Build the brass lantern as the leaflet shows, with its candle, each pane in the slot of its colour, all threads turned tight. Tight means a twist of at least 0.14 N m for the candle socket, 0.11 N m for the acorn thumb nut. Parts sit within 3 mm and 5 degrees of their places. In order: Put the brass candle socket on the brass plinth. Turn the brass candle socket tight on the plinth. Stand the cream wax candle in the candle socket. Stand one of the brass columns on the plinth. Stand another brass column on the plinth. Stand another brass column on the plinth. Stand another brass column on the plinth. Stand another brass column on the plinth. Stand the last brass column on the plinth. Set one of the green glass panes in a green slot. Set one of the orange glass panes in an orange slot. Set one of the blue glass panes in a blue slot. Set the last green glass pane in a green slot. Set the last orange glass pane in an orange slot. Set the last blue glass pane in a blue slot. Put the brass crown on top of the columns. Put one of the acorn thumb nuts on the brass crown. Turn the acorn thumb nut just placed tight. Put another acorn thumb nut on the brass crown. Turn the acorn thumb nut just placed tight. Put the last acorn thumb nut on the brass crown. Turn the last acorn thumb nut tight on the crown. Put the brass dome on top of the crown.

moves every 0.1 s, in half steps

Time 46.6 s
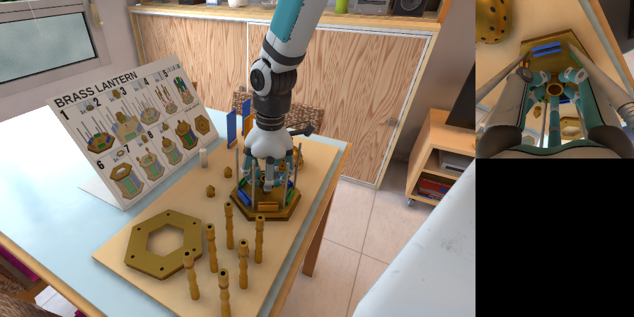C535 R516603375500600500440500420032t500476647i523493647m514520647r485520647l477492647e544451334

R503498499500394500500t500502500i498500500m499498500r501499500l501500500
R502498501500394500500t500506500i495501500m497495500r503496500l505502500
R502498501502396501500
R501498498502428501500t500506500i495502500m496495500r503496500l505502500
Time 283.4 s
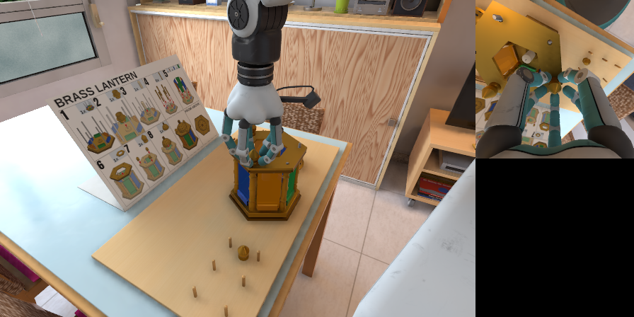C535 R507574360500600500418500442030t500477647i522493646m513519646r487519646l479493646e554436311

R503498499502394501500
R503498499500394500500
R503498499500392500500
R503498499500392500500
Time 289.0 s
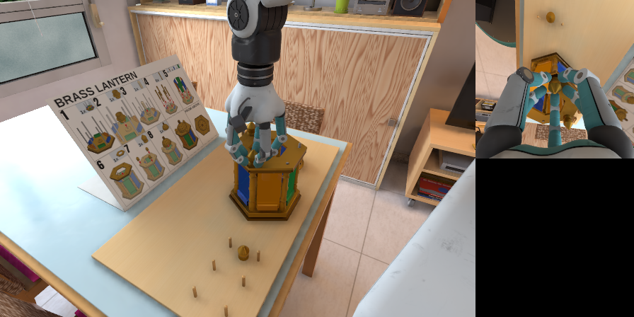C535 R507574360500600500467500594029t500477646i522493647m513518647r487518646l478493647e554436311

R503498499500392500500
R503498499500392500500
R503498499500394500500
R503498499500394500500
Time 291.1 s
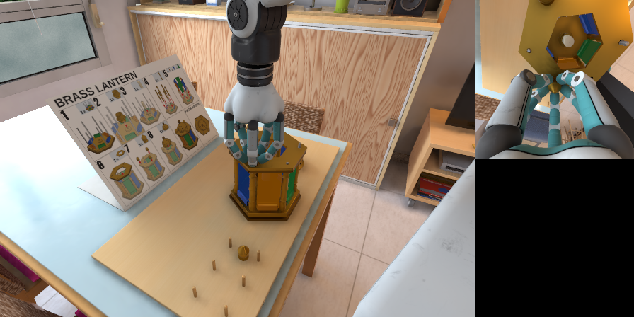C535 R507574360500600500551500414019t500482646i517495647m510514647r490514646l484494647e554436311

R502498501502510501500r506492495
R502496501502548501500
R503496499500586500500i488503494m494491495
R503496499499604502500i487503493m493491494r506491494l511503494
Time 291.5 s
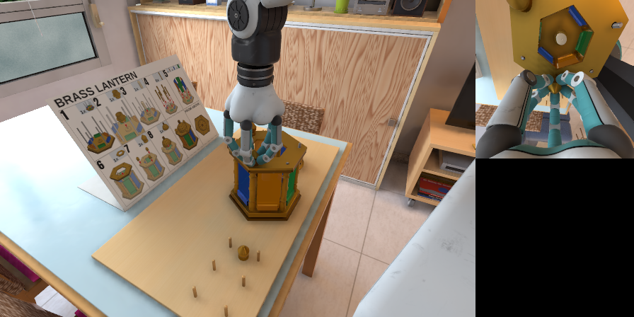C535 R507574360500600500520500402018t500483646i517495647m510514646r490514646l484495646e554436311

R503496499499606502500t500509496i485504492m492489493r508489493l513504493
R503496499500606500500t500510495i484505491m491488492r508488492l515504492
R503498499500608500500l515504491
R503498499500608500500
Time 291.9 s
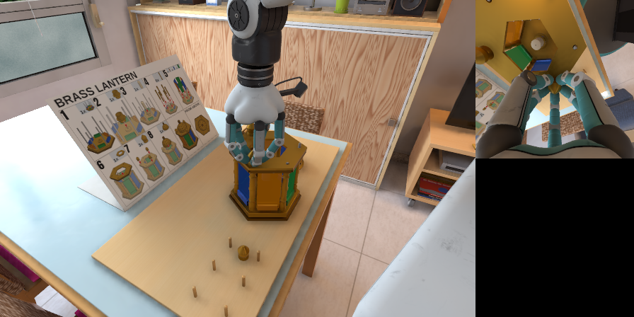C535 R507575360500600500444500417018t500483646i516495647m510514646r490514646l484495646e554436311

R503496499500608500500
R503496499500606500500
R503496499500606500500
R503496499499608502500
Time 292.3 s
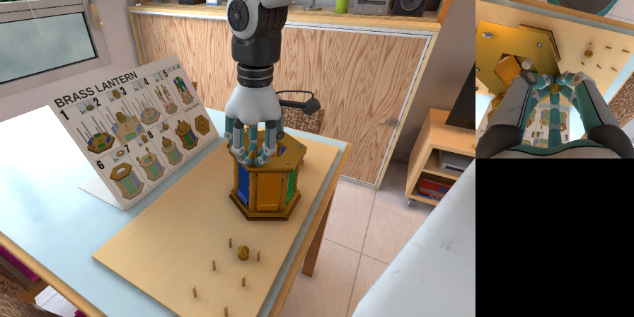C535 R507575360500600500402500482018t500483646i516495647m510514646r490514646l484495646e554436311

R503496499499608502500
R503496499500608500500
R503496499500606500500
R503496499500606500500
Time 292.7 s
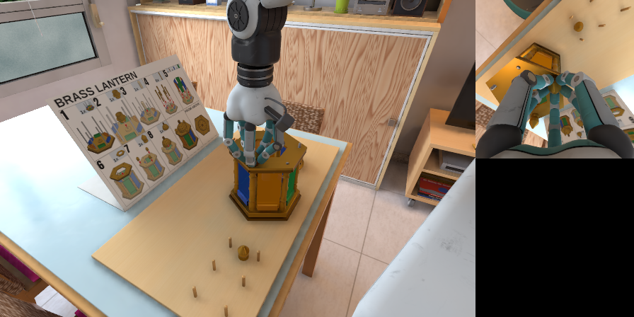C535 R507575360500600500418500557018t500483646i516495647m510514646r490514646l484495646e554436311

R503496499499608502500
R503496499499608502500
R503496499500606500500
R503496499500606500500
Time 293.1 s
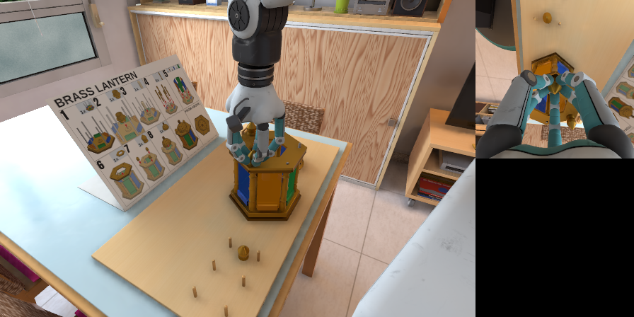C535 R507575360500600500484500599018t500483646i516495647m510514646r490514646l484495646e554436311

R503496499500608500500
R503496499500608500500
R503496499500606500500
R503496499500606500500
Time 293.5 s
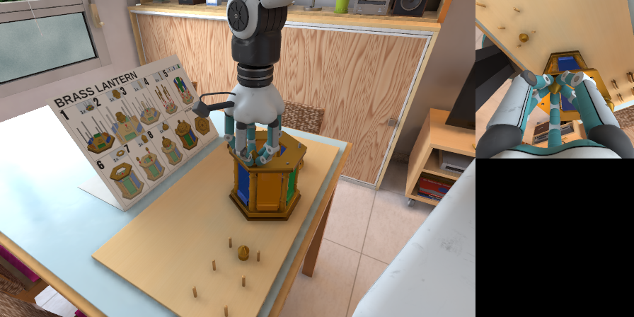C535 R507575360500600500551500586018t500483646i516495647m510514646r490514646l484495646e554436311

R503496499500608500500
R503496499500608500500t500508496i487503493m494490494r507491494l512504493
R503496499500608500500t500503499i495501498m498496498r503497498l505501498
R503496499500606500500t500499500i501500500m500501500r499500500l499500500
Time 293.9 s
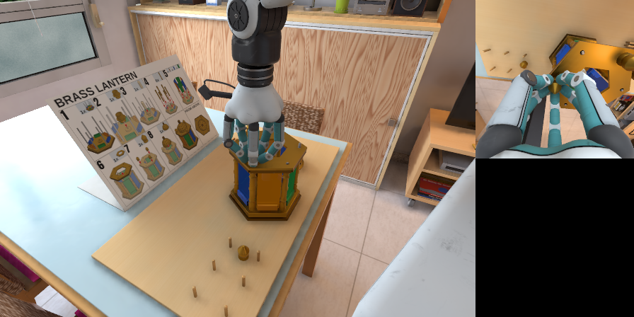C535 R507575360500600500597500524018t500483646i516495647m510514646r490514646l484495646e554436311

R502498501500606500500r499500500
R502498501500604500500m500501500r499500500
R503498499502544501500t500499499i501500499r499500499l500499499
R503498499502460501500t500497499i502499499m501502499r498502499l498499499
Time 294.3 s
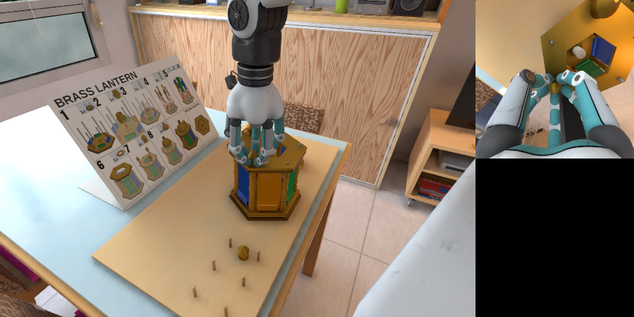C535 R507575360500600500589500454022t500481646i518494647m511516647r489516646l482494647e554436311

R503498499500408500500t500496500i503499500m502503500r498503500l497498500
R503498499500394500500t500498500m502502500r499502500l497499500
R503498499500392500500i503499500
R503498499500392500500r500501500
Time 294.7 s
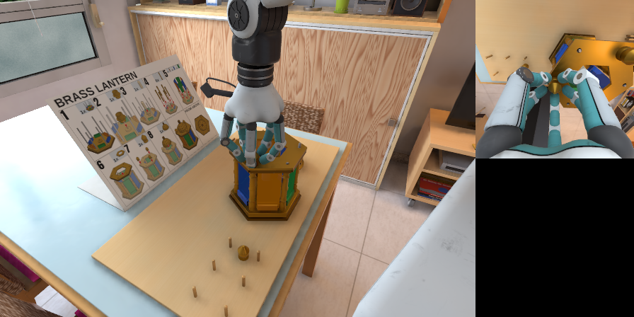C535 R507574360500600500597500525028t500478646i521493647m513518646r487518646l479493646e554436311

R503498499500394500500t500499501
R503498499500394500500r499501501
R503498499500392500500
R502498501500392500500
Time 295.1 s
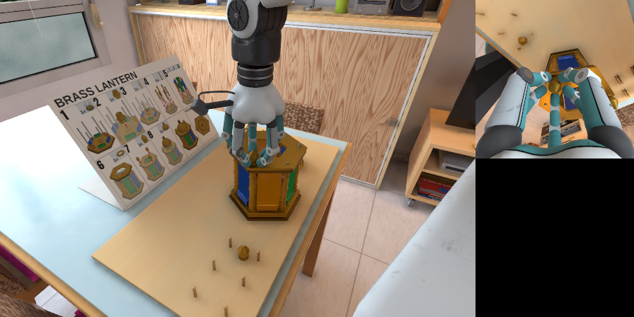C535 R507574360500600500558500581029t500477647i522493646m513518646r487519646l479493646e554436311

R502498501500394500500
R503500499499394502500
R503500499499392502500m501501500
R504498500500392500500
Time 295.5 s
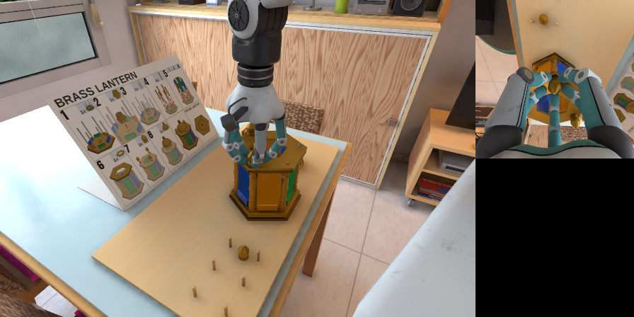C535 R507575360500600500473500596030t500477647i522493647m513518646r486519647l479493646e554436311

R504498500500394500500
R503498499500394500500
R503498499500394500500
R503498499500392500500
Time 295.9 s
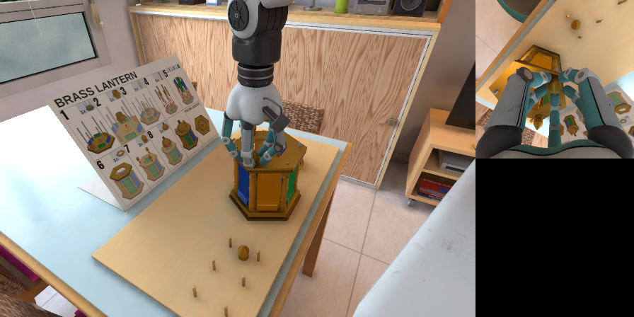C535 R507575360500600500412500548030t500477647i522493647m514519646r486519647l479493646e554436311

R502498501502392501500
R502498501502394501500
R503498499500394500500
R503498499500392500500
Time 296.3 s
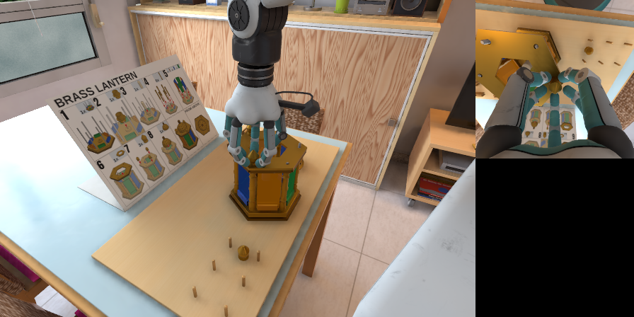C535 R507574360500600500404500471030t500477647i522493647m514519646r486519647l479493646e554436311

R503498499500392500500
R503498499500394500500
R503498499500394500500
R503498499500392500500
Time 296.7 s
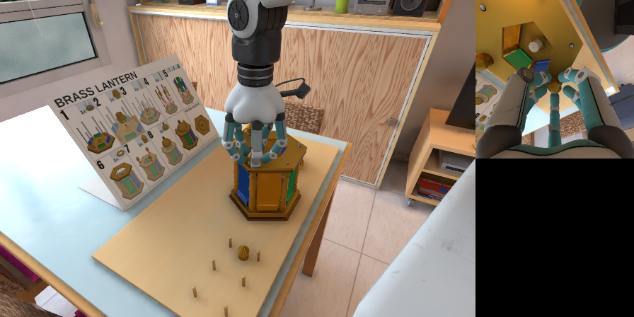C535 R507574360500600500445500416030t500477647i522493647m514519647r486519647l479493646e554436311

R503498499500392500500
R503498499500394500500t500503500i497501500m498498500r502497500l502501500
R503498499501394503500t500505500i495501500m497496500r503495500l504502500
R503498499501410503500t500505500r504495500
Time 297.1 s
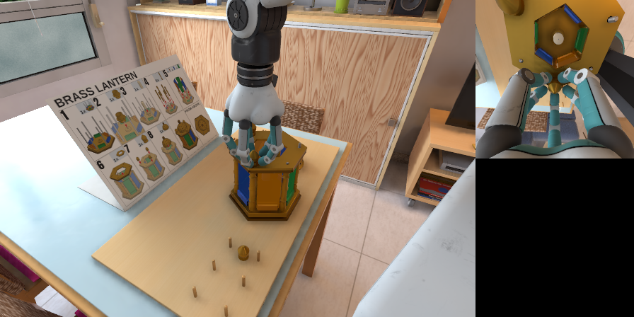C535 R507574360500600500531500405026t500479647i520493647m513517647r488517647l480494646e554436311

R503498499500450500500t500505500i495502500m497496500r504495499l504501500
Rt500505500i495502500m497496500r501499499l505501500
R503500499500498500500t500500499i499500500m498498500l501500500
Rt500505497i494502497m497495497r505494496l505502497
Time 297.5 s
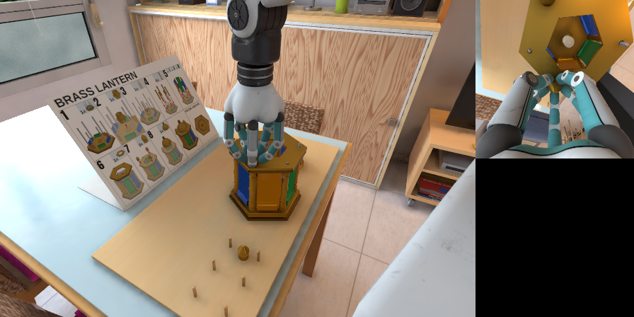C535 R507574360500600500551500414020t500482648i517494648m511515648r489515647l483494647e554436311

R503500499t500509495i489503493m493490493r509488493l511504493
R503498499500518500500t500512494i485505491m491487491r511485491l515505491
R503498499500558500500
R503498499500592500500r510487491
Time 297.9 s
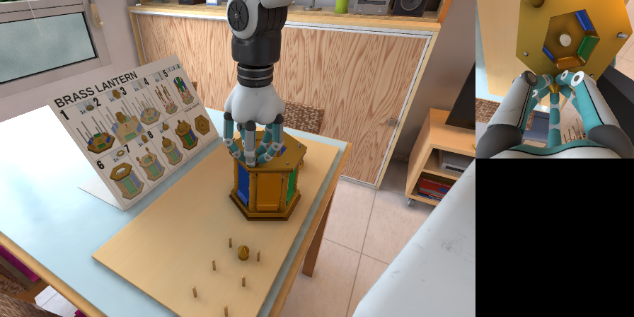C535 R507575360500600500542500409018t500483647i516494646m510514646r490514647l484495646e554436311

R503498499500606500500
R503498499500608500500
R503498499500610500500
R503498499500610500500
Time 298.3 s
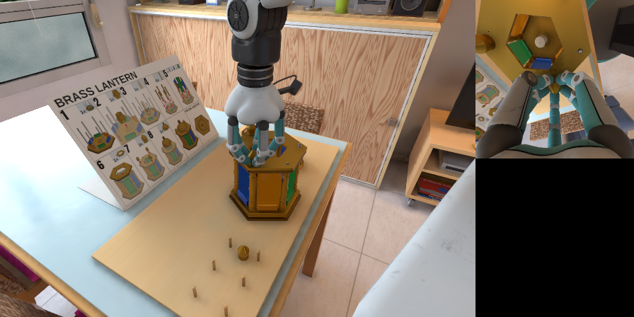C535 R507575360500600500466500406018t500483647i516494646m510514646r490514647l484495646e554436311

R503498499500608500500
R503498499500608500500
R503498499500608500500
R503498499500608500500
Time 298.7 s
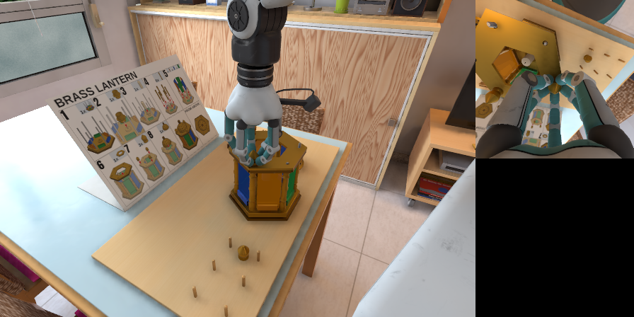C535 R507575360500600500405500469018t500483647i516494646m510514646r490514647l484495646e554436311

R503498499500608500500
R503498499500610500500
R503498499500610500500r509487491
R503498499500608500500
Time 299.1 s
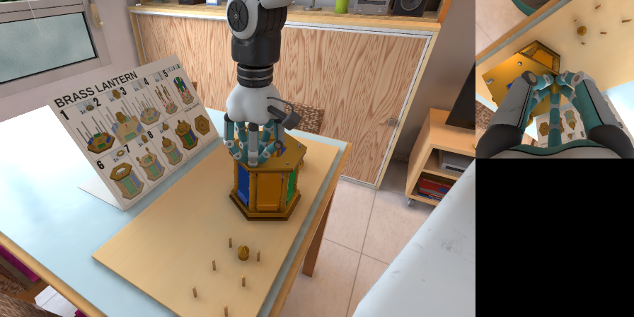C535 R507575360500600500412500547018t500483647i516494646m510514646r490514647l484495646e554436311

R503498499499608502500
R503498499499608502500
R503498499500608500500m490489491r508486492
R503498499500608500500
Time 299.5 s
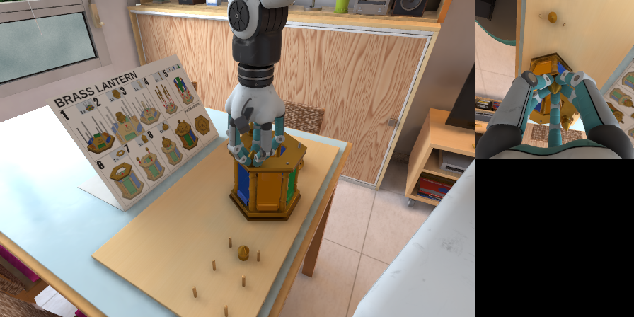C535 R507575360500600500472500596018t500483647i516494646m511513646r491514647l484495646e554436311

R503498499500610500500
R503498499500610500500i486507492r507485492l514502493
R502498501500610500500
R502498501500610500500i488510492m486492492r503483492l515498493
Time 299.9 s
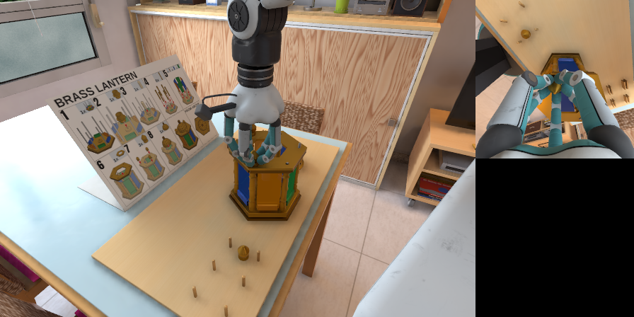C535 R507575360500600500541500591018t500483647i515491646m513511646r493515647l483498646e554436311

R502498501500610500500i489513492m484493492l515496493
R502498501502604501500i489514492m484494492r501482492
R503498499502592501500i490514492m484495492r500481492l516494492
R503496499500580500500i491515492m484496493r499481492l517492492
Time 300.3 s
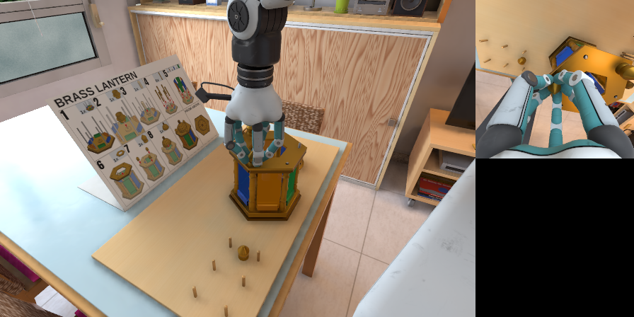C535 R507575360500600500595500530017t500483647i514491646m513510645r494516647l483500646e554436311

R503496499500576500500t500512494i491516492m483496493r498480491l518490492
R503498499500576500500
R501498498500576500500
R501496498500564500500i489509492m487495493r499481492
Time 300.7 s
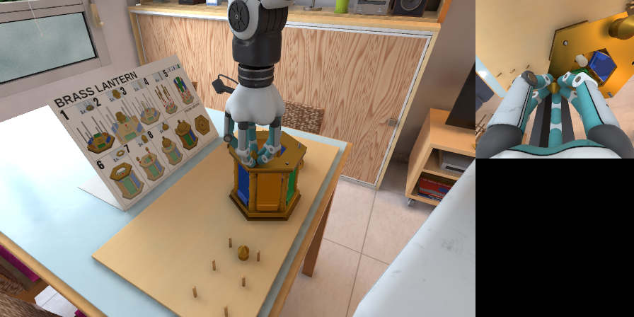C535 R507575360500600499597500476017t500482647i517499646m509513646r493515646l483495646e554436311

R500496500502536501500t501513493i488504493r499482492
Rt501513493i487501493m490493493l515503491
Rt501513493i488500494m491492493l512509492
R500496500500502500500t501513493i488499494l512511492
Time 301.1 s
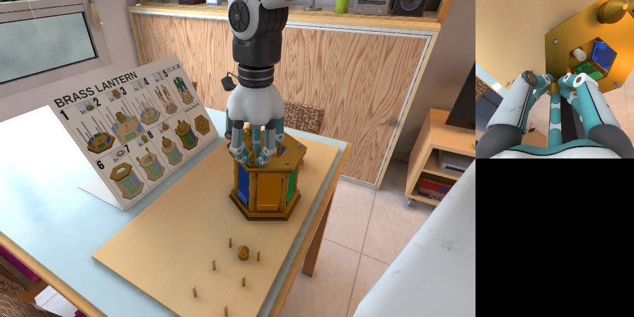C535 R507575360500600500592500461017t500482647i517500645m508514646r492514647l486488646e554436311

hold
Rt500508496i492499496m495495496r501489495l508506495
Rt500501499i499500499m499499499r500498499l502501499
Rt500499500i501500500m500501500r499500500l500499500
Rr499500500l500499500
Rt500499500i500499500m500500499l499500500
R503498499t500499500i501499500m500500499r499500500l499500500
Rt500496499i504498499m502503499r497502499l496499499
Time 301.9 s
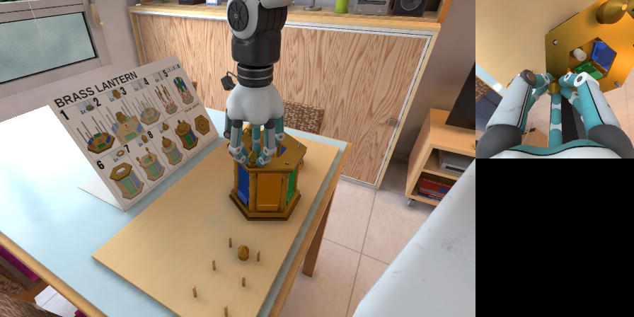C535 R507575360500600500592500461022t500480647i519500646m510516646r492517647l484488646e554436311

Rt500496500m502504500r496502499
Rm502503500
Rt500499500i501498501m501501501l498502501
Ri500496501m501499500r498500500l498504501
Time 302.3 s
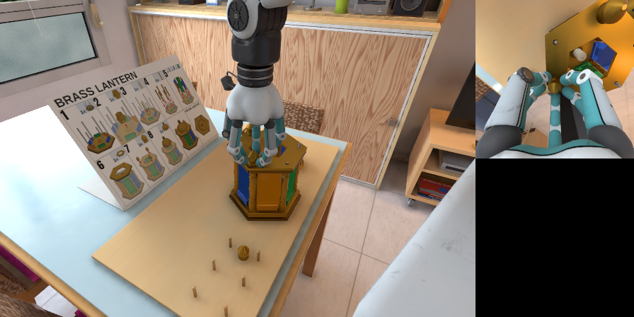C535 R507575360500600500592500461029t500477647i522498645m512519646r488519646l481488646e554436311

Rm501499501l498504501
Ri500497501l498503501
Ri500498501m501500501
Rl499501500
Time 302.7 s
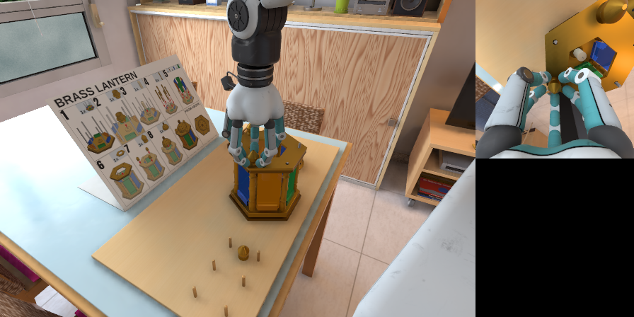C535 R507575360500600500592500461029t500477647i522494646m513519647r487519646l478492647e554436311

R503492499t500499500i501499500m501501500r499501500l499501500
R503476499
R502454496500498500500
R502434492500494500500
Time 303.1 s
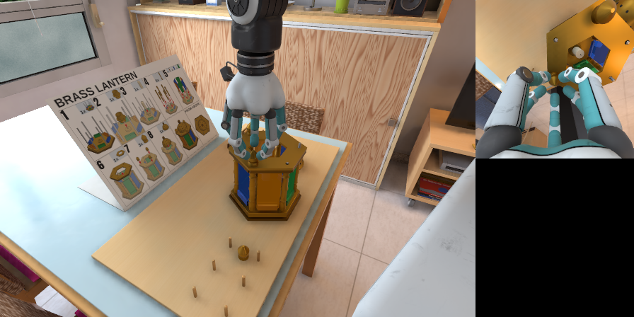C535 R507568360500600500592500462032t500476647i523493646m514519647r486519646l477493647e556434308

R500436484500478500500
R496468470500446500500
R494504460500422500500
R496524461500412500500
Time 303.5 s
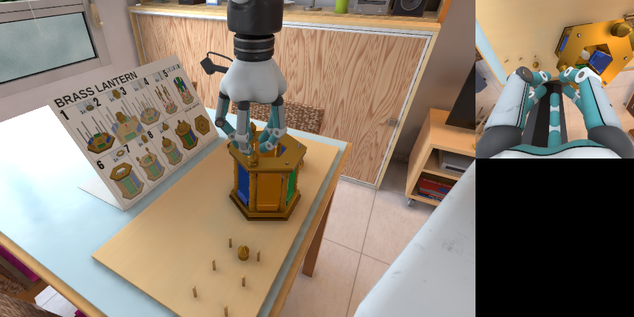C535 R506563354500600501600500496032t500476647i523493646m514519647r486519646l477493647e561432302

R498530467497410501500
R497530469497410501500
R497528473500412500500
R497528471500410500500
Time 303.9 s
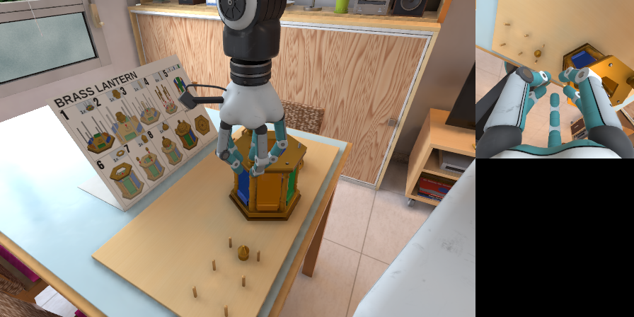C535 R505569348500600500581500558032t500476647i523493646m514519647r486520646l477493647e558433302

R497528471499410502500
R497528471499410502500
R497528471500410500500
R497530471500410500500
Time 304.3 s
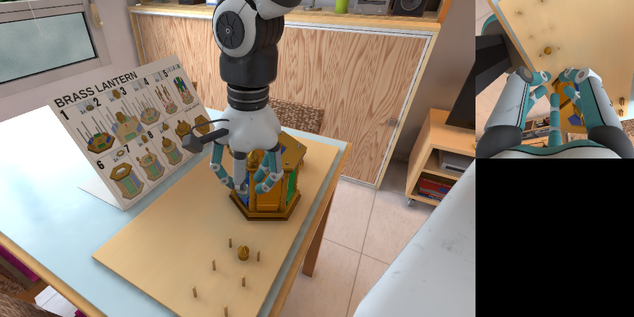C535 R503577341501600500519500598032t500476647i523493646m514519647r486519646l477493647e555434303

R497532473499410502500
R498534474499410502500
R500540475500412500500
R498546478500418500500
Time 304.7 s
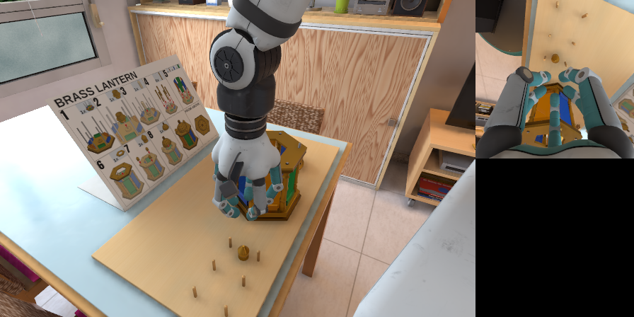C535 R502585335501600500455500589032t500476647i523493646m514519647r486519646l477493647e549436305

R499558481499434502500
R500578487499464502500
R502584492
R501566498
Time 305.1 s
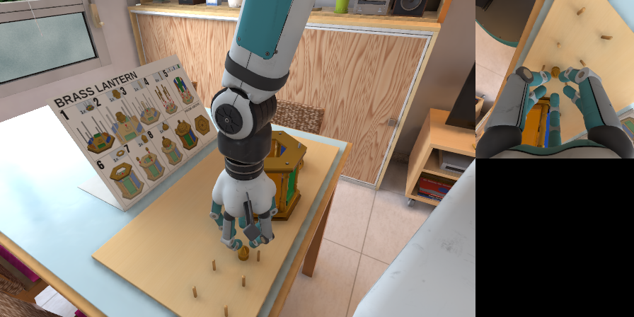C535 R502600333500600500435501576032t500476647i523493646m514519647r486519646l477493647e536443312

R502540501
R503516499
hold
hold
